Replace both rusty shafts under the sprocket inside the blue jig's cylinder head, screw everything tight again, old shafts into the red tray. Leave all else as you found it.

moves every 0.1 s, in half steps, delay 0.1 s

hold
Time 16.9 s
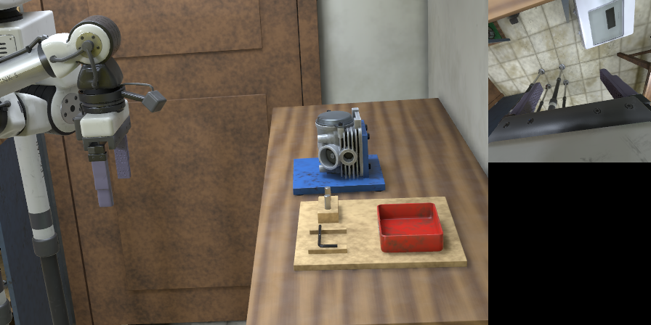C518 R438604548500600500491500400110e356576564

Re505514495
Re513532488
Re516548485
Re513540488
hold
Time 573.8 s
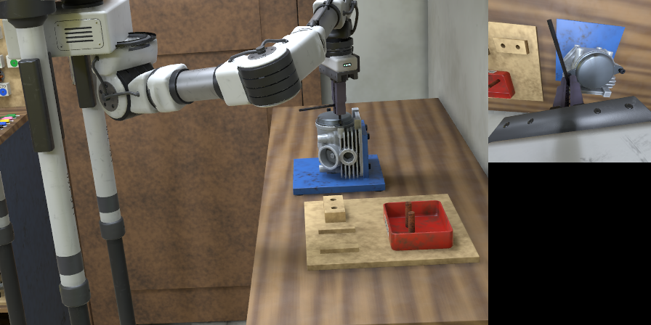C518 R541618678500600500465500594004e503575599

R500506500500476500500
R500506500
R500508500
R500506500500500500500
hold
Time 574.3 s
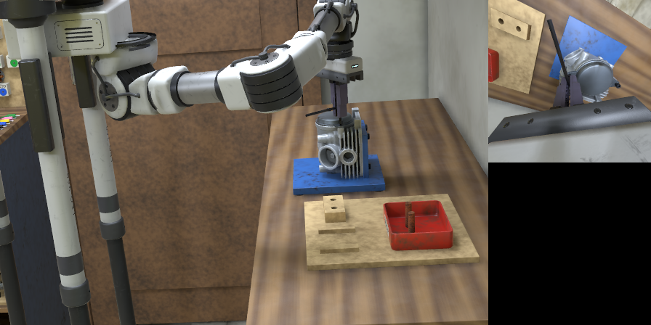C518 R541620678500600500447500585004e504578599

hold
R500500500500548500500e498490500
R500502500500596500500e494476499
R500502500500614500500
R500502500500614500500e494472501
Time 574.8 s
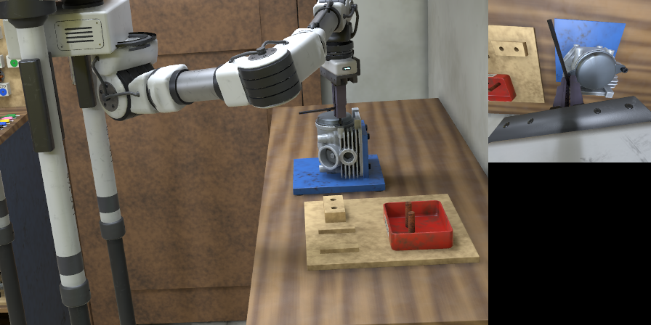C518 R541620678500600500500500600004e503575599

R500502500500616502500
R500502500500616502500e494472501
R500502500500614500500
R500502500500614500500e493468505
R500502500500616502500
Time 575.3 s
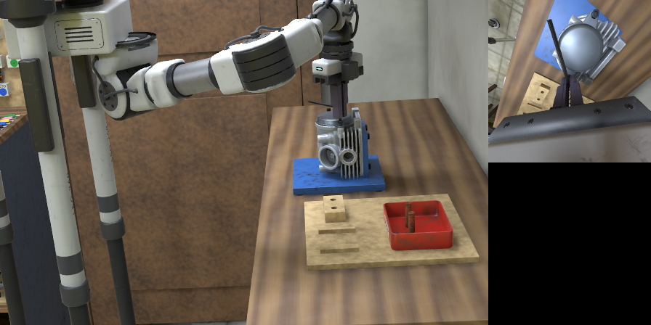C518 R541620678500600501583500556004e501569599

R500502500500616502500e491466504
R500502500500616500500
R500502500500616500500e497486503
R500502500500614502500e502500502
R500502500500614502500
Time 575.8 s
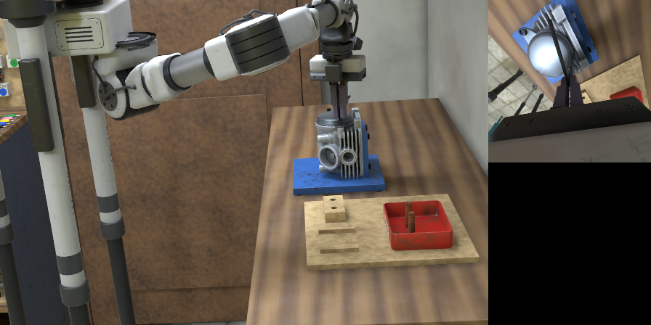C518 R541620678500600500583501444004e499561599

R500502500500616500500e500502500
R500502500500616500500
R500502500500614500500e498496500
R500500498500616500500e500504498
R500500498500616500500
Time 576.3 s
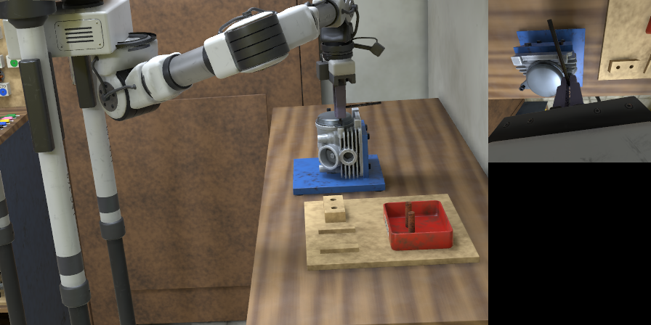C518 R541620678500600500501500400004e499560600

R500500498500616500500e502508498
R500500500500616500500
R500500500500614500500e500502500
R500500500500614500500e500502500
R500500500500608500500
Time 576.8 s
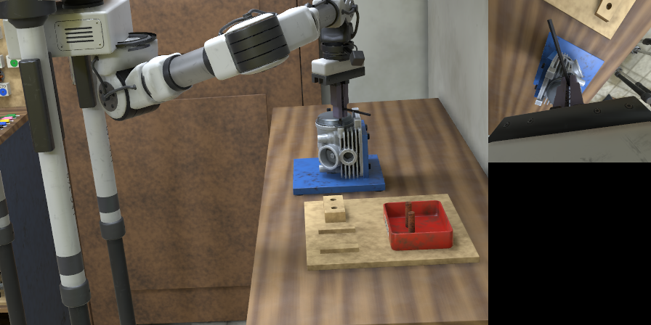C518 R541620678500600500408500462004e499561599

R500494500500568500500
R500488500500516500500
R500490500500456500500
R500496500500408500500e509524498
R500500500500386500500
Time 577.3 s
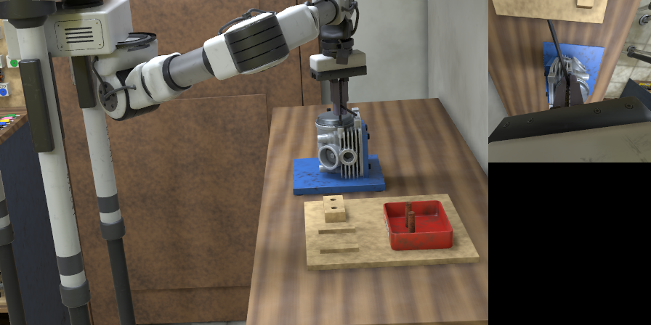C518 R541618678500600501405500467004e499560599

R500500500500382500500e511530498
R500502500500382500500e506518499
R500502500500382498500e506516501
R500500500500382500500
R500500500500382500500e510528502
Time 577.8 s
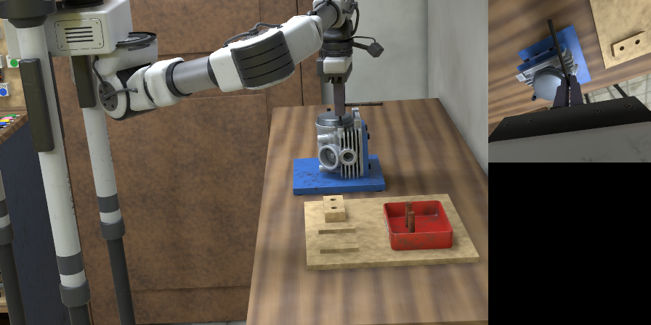C518 R541618678500600501486500401004e501567599

R500500500500382500500
R500500502500382498500e508528502
R500500502500384498500
R500500500500384500500e504514501
R500500500498382500500e498484502
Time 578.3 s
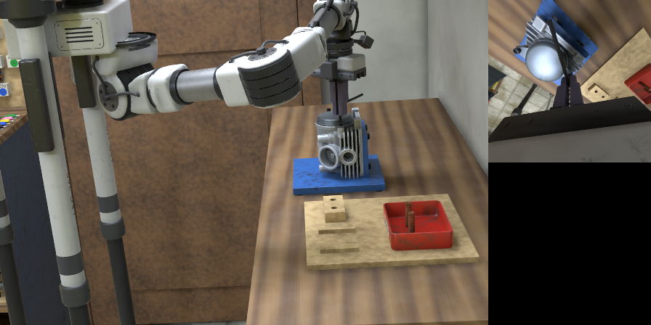C518 R541618678499600501588501452004e503576599

R500500500500382500500e500492502
R500500500500382500500
R500500500500382500500e498498498
R500500500500382500500e496484499
R498498500500382500500
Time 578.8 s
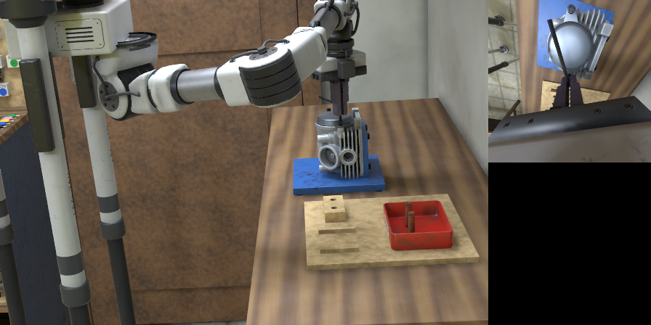C518 R542618678499600500588501548004e503575599

R500500500500382500500e500506498
R500502500500382500500e496484499
R500500500500384500500
R500498500502384500500e502516498
R500500500502382500500e497494497
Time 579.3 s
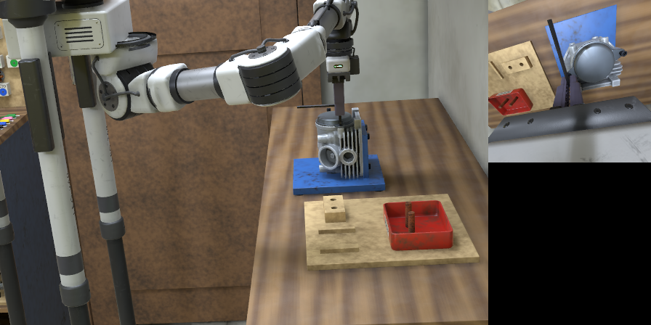C518 R541618678499600500498500600004e503575599

R500500500500390500500e496484499
R500502500500430500500
R500504500
R500508500
R500508500
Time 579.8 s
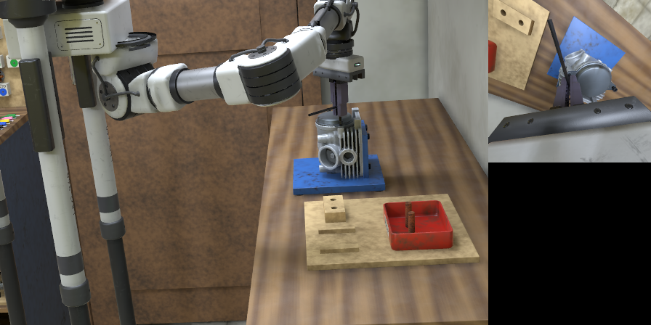C518 R541619678499600500438499579004e503575599

R500506500
hold
hold
R500502500500548500500e496486499
R500502500500598500500
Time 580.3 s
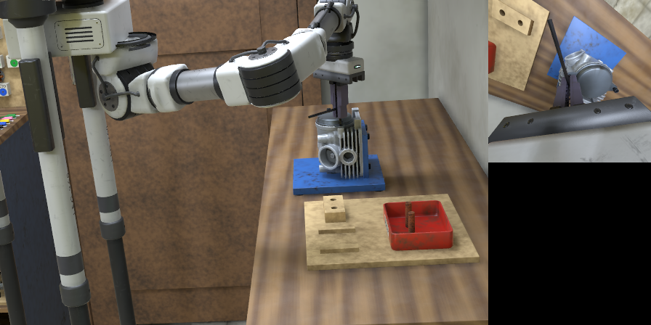C518 R541620678499600500450500587004e503574599

R500502500500616500500e492474498
R500502502500616500500
R500502502500618500500e493470503
R500502502500618500500
R500502500500618500500e491466504
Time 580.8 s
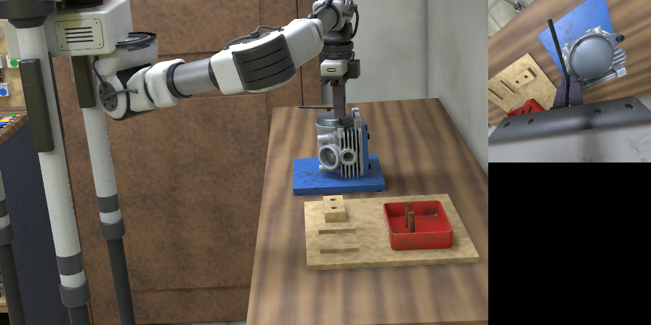C518 R541620678500600500545500589004e501569599

R500502500500618502500
R500502500500618502500e490464506
R500502500500618500500e495482503
R500502500500618500500e500498500
R500502500500616500500
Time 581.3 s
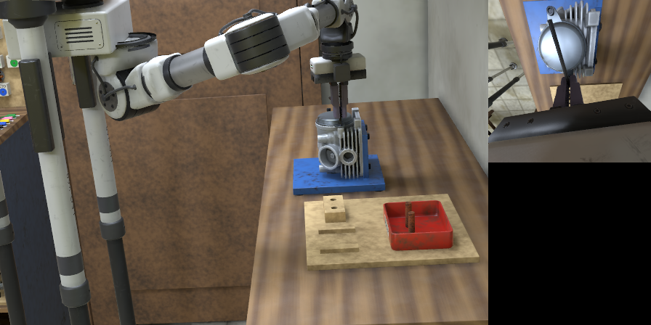C518 R541620678500600500600500500004e499561600

R500502500500618500500e502504500
R500502500500618500500
R500502500502618500500e500506498
R500502500502618500500
R500502498500618500500e498496500
